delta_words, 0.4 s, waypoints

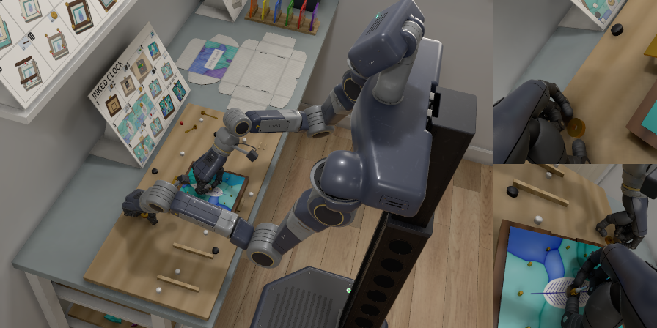R -35 1280 1048, 0 100 0, -74 0 -67, 8, tips 17 31 107, 18 61 108, 6 45 63, -10 44 56, -22 42 51. L -223 1311 966, 0 100 0, 73 0 -68, 20, tips 16 -22 106, 17 -72 108, 6 -43 74, -10 -40 66, -21 -40 59. Base. Camera 1330, 5 74 67, 100 -6 0

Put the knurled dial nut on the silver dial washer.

R down 2 tipaway 0 close 8t500513493i503485491m500500500r500500500l501500501 L right 0 close 8t501495500i501506500m500500500r500499499l500500500 B500500500
